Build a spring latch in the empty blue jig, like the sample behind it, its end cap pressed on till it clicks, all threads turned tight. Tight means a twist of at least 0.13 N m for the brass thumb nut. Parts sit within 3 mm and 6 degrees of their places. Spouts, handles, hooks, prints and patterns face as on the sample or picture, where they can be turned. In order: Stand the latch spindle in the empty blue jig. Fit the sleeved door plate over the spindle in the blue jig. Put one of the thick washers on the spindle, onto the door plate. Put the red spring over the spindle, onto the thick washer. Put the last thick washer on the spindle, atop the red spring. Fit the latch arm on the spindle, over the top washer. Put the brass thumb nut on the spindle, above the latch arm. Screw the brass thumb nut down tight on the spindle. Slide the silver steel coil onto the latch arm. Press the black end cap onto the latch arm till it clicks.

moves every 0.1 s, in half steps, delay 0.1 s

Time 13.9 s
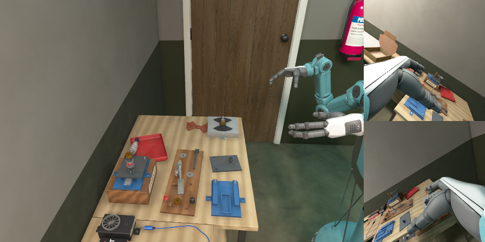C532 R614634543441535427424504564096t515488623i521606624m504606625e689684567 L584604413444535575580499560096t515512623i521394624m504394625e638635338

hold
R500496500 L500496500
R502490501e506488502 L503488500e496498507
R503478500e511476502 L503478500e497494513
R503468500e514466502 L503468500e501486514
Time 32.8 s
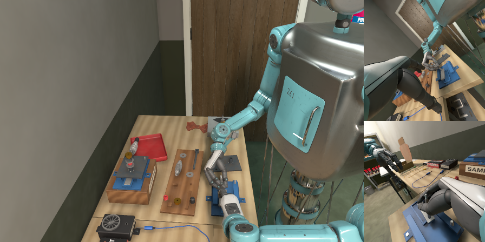C532 R532685432542557429412506453000t515541623i524551625m506552624e590643520 L528670388495590544512544411096t515512623i524395624m506394625e599627342

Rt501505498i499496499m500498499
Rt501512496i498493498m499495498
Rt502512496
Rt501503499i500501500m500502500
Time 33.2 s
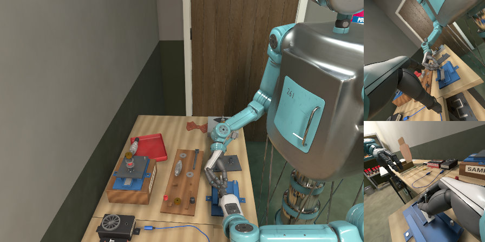C532 R532685432542557429412506453000t515543622i524550625m506550624e590643520 L528670388495590544512544411096t515512623i524395624m506394625e599627342

Rt500489501i501512501m501513501
Rt500483502i501517501m501516501
Rt500483502m500515502
Ri499509500m500508501
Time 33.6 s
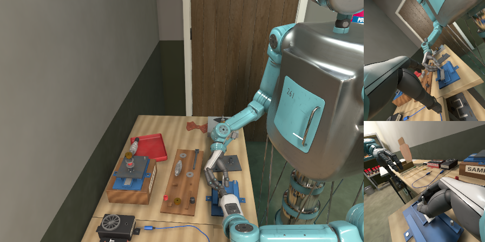C532 R532685432542557429412506453020t515530624i525564626m507565625e590643520 L528670388495590544512544411096t515512623i524395624m506394625e599627342

hold
hold
Ri500501500
hold
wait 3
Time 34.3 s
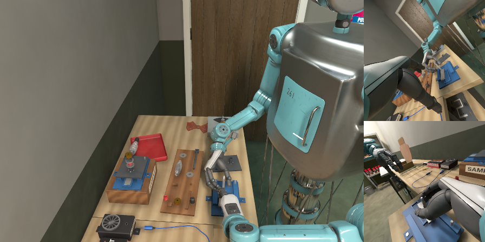C532 R532685432542557429412506453028t515525624i524568626m507568625e590643520 L528670388495590544512544411096t515512623i524395624m506394625e599627342

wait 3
R500502500502502501500
R502502507505506504500
R504500514508510509500
R503500518509514511500
R504500517509514511500
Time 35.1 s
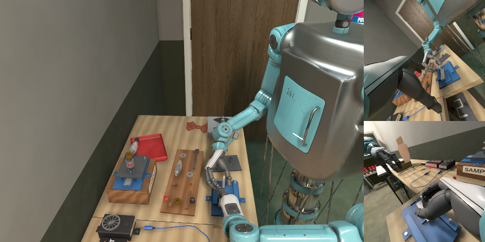C532 R532685434536561429410504458028t515525624i524568626m507568625e594643522 L528670388495590544512544411096t515512623i524395624m506394625e599627342

R504502514508514509500
R504502511506512508500
hold
R500500503502502501500
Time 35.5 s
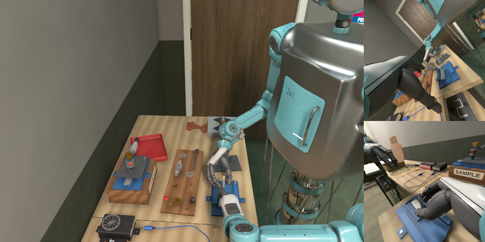C532 R533686436526566430406500466028t515525624i524568626m507568625e600643521 L528670388495590544512544411096t515512623i524395624m506394625e599627342

hold
R500500500
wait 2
R498498499499498502500t500505500i500495500m500496500
R497498500500496503500t500506500i500494500m500495500
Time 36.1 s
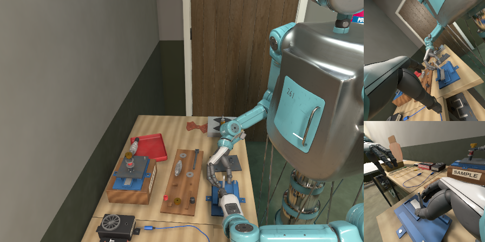C532 R533686437525567430406500467028t515525624i524568626m507568625e600643521 L528670388495590544512544411096t515512623i524395624m506394625e599627342

R497500500i500494500m500495500
R498498499t500505500i500494500m500494500
R500492500t500505500i500494500m500494500
R500486500498498499500i500494500m500494500
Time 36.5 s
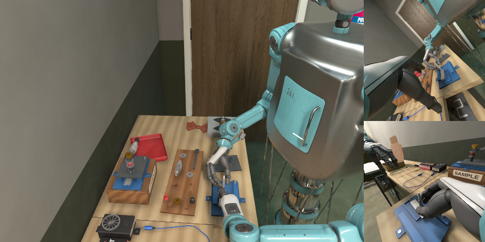C532 R532685437525567430406499465015t515532625i524561626m507561626e600643522 L528670388495590544512544411096t515512623i524395624m506394625e599627342

R498488496498496493500t500505500i500494500m500494500
R496492489496492486500t500505500i500494500m500494500
R495498485494490482500t500503500i500494500m500494500
R495500485493490481500t500505498i499497498m500498498e466504487
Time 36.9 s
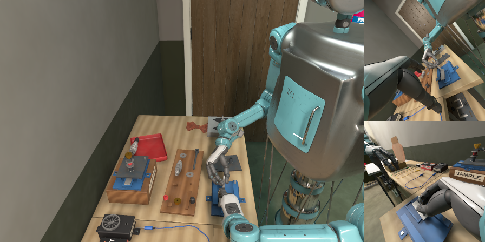C532 R532683436531565430407503462006t515535625i524555626m507556626e597643522 L529670388495590544512544411096t515512623i524395624m506394625e599627342

R497502485494492482500t501513495i498496497m499496496e471504485
R497502485495492485500t502520492i498494496m499494495e474504488
R497502492498494490500m499493496
R500500497m500492497
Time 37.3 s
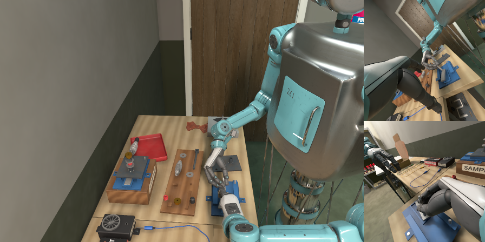C532 R532683432544557430412513455002t516537624i523552625m506555624e589644519 L529670388495590544512544411096t515512623i524395624m506394625e599627342

hold
hold
Rt500517494
R500498500
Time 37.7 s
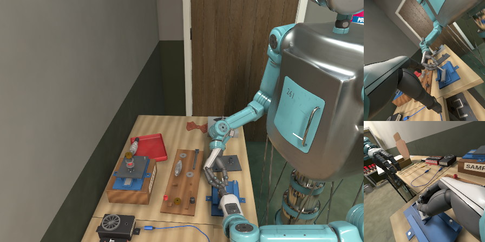C532 R532683432545556431412514455001t516537624i523552625m507555625e589644519 L528670388495590544512544411096t515512623i524395624m506394625e599627342

R498494499497496500500t499511496i499497499m499494498
R498494499497492500500
R498496499494486500500
R498500499494484500500m499494497
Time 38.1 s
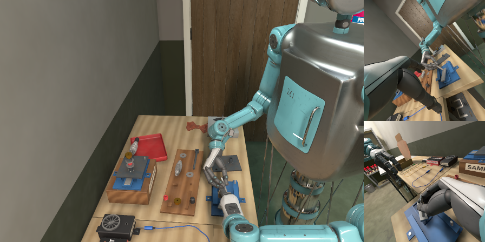C532 R532682432547556432414513451001t516538624i523553625m507555625e587644519 L528670388495590544512544411096t515512623i524395624m506394625e599627342

R497500497494482500500
R497500497494482500500
R497500497494482500500
R500500497496484499500
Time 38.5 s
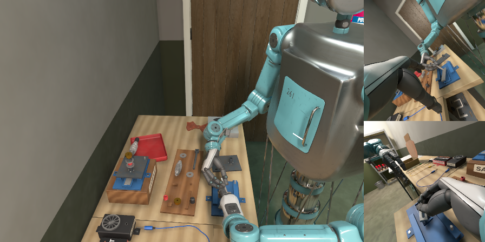C532 R532682432554553435420511441001t516537624i523552625m506555624e582643519 L528670388495590544512544411096t515512623i524395624m506394625e599627342

R500500497496486499500
R498500499497490500500t498512495
Rt498512496
R500500500500498500500
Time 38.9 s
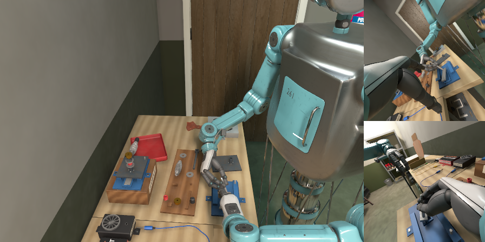C532 R532682432561552440426509433001t516537624i523552625m506554624e577643517 L528670388495590544512544411096t515512623i524395624m506394625e599627342

hold
hold
R504498501501498508500
R508498499501496520500
